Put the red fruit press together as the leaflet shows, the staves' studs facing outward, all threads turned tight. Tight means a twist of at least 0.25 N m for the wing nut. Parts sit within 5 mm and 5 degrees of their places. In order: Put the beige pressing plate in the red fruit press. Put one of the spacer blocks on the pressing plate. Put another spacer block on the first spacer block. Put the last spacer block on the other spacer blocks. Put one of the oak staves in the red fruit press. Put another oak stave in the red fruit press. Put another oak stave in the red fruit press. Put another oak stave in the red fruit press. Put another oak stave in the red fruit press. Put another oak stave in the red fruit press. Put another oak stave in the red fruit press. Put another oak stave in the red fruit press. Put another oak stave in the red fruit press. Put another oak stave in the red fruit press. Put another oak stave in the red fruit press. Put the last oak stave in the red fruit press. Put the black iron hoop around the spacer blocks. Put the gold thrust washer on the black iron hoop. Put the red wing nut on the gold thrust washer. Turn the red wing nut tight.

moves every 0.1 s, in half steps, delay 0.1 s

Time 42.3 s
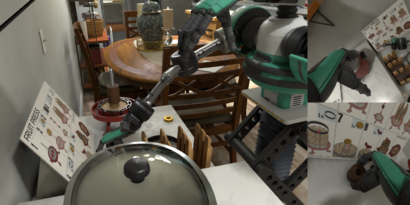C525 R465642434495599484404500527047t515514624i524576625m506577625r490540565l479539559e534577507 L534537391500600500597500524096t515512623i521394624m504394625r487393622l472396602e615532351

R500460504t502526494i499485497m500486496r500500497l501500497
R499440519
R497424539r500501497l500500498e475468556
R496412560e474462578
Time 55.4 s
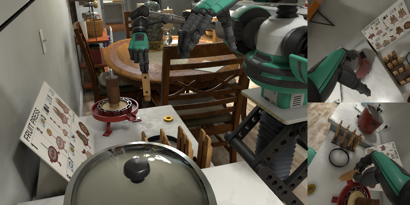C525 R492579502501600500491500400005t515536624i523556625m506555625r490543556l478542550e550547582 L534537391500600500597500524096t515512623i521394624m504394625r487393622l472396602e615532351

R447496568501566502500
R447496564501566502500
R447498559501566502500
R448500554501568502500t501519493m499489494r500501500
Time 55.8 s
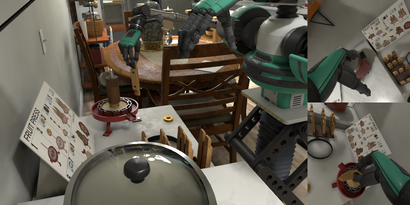C525 R481578517501600500444500417005t515536624i523556625m506555625r490543556l478542550e557548588 L534537391500600500597500524096t515512623i521394624m504394625r487393622l472396602e615532351

R449500548501568502500
R451500543501566502500
R450502534502566503500e486488492
R452504526502568503500
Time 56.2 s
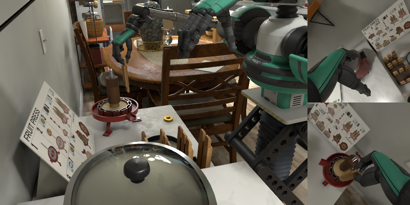C525 R469578528500600499411500455005t515536624i523556625m505555625r490543556l478542550e558547589 L534537391500600500597501524096t515512623i521394624m504394625r487393622l472396602e615532351

R454504516501568502500
R456506507503568501500
R459506497503568501500
R460508487503568501500
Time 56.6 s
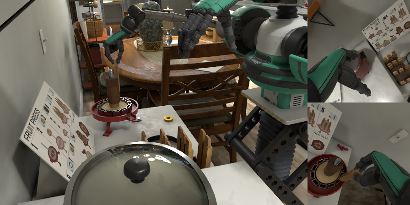C525 R459580533499600499400499504005t515536624i523556625m505555625r490543556l478542550e551545584 L534537391499600500597501524096t515512623i521394624m504394625r487393622l472396602e614532351

R459510482504568502500
R460510479504566502500
R466510481503560501500t500519493e448486424
R471512482503552501500
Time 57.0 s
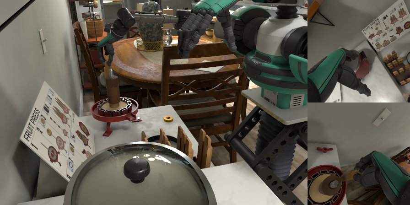C525 R450581530498600500414498551005t515536624i523556625m505555625r490543556l478542550e540544570 L534537391500600500597501524096t515512623i521394624m504394625r487393622l472396602e614532351

R481510488503534501500
R494510494502516499500
R499504498
hold
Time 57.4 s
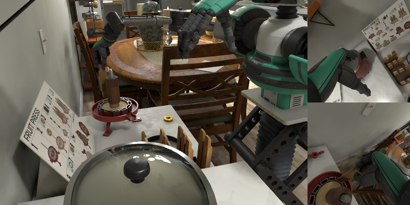C525 R446584528498600502431498572005t515536624i523556625m505555625r490543556l478542550e533543560 L534537390500600500597500524096t515512623i521394624m504394625r487393622l472396602e614533351

hold
hold
R501508502500496500500
R501516502500492500500
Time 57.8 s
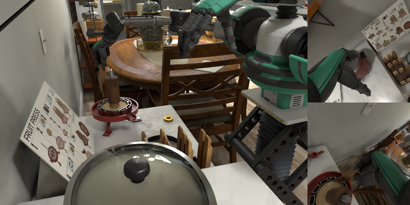C525 R446584528498600502431497572005t515536624i523556625m505555625r490543556l478542550e533543559 L534537391500600500597500524096t515512623i521394624m504394625r487393622l472396602e614533351

R501518502500492500500
R501518502
R500520500
R501526497
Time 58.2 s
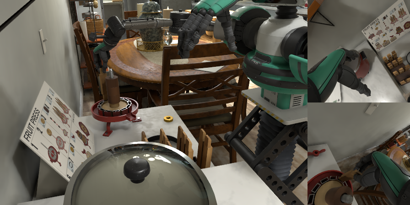C525 R446588528499600502428498569005t515536624i523556625m505555625r490543556l478542550e534545561 L534537391500600500597500524096t515512623i521394624m504394625r487393622l472396602e614533351

R502532496503500501500
R503536498
R502524499501500502500
R502508499
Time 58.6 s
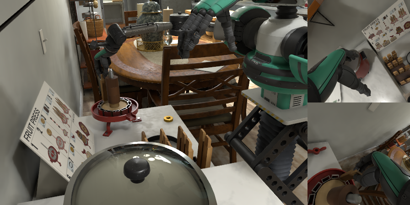C525 R446595528498600503428496569004t515536624i523556625m505555625r490543556l478542550e534548561 L534537391500600500597500524096t515512623i521394624m504394625r487393622l472396602e614533351

hold
hold
R498502501t499514495i499493498m500492496 L494498497500502500500
R498500501t500505499i500498500m500497499 L488496491500504500500
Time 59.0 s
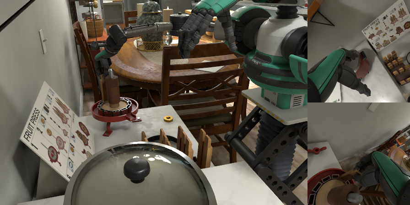C525 R446595528497600503428496569004t515536624i523556625m505555625r490543556l478542550e534548561 L534537390499600500597501523096t515512623i521394624m504394625r487393622l472396602e614533351

Rt500499500i500501500m500501500 L467502475500508500500
R500496500t500499500m500501500 L445512458500514500500
R500480500t500499500i500502500m500502500 L424518442500520500500
R499460498t500498500i500502500m500502500 L415520434500522500500
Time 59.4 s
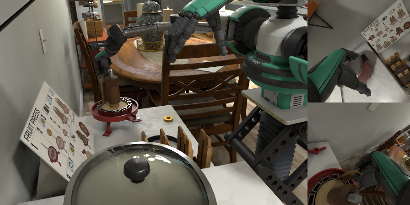C525 R446594528498600503428496569009t514533625i524558625m505557625r490543556l478542550e534547561 L523538382500600500599500513096t515512623i521394624m504394625r487393622l472396602e611534351

R498444489500498500500t500495500i500506500m500506500r500499501l500499501 L417520433500522500500e467500508
R497438472500492500500t500494500i500507500m500508500r500499502l501497503 L425518440501520502500
R494442439500482500500i500506500m501507500r500498506l500499504 L448514459501514502500
R493458409503472501500r500499504l501498504e482478453 L471512475499508503500
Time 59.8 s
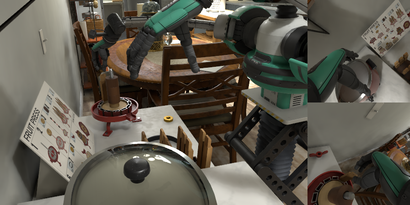C525 R446583523497600503425496566020t514528625i524564625m505564625r490542558l478540552e533544559 L509542370501600500600499500096t515512623i521394624m504394625r487393622l472396602e605534352

R507476389501468502500r500497504l501499505e484486456 L487506489499504503500
R525494381501466502500t501500500r500498504e490492467
R542508382499466503500l500501503
R551514386499468503500l500500502
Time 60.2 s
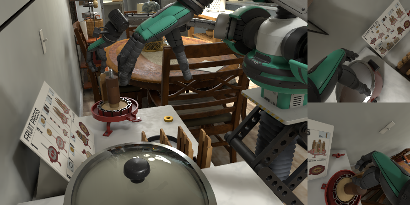C525 R448579499496600504411494546024t515527625i524566625m506566625r490539564l479539558e530541550 L506543368500600500600500497096t515512623i521394624m504394625r487393622l472396602e603535353

R557520392498470501500r500501501
R560524393500470500500r500501501e492502470
R563526394500472500500r500501501
R564526395500472500500
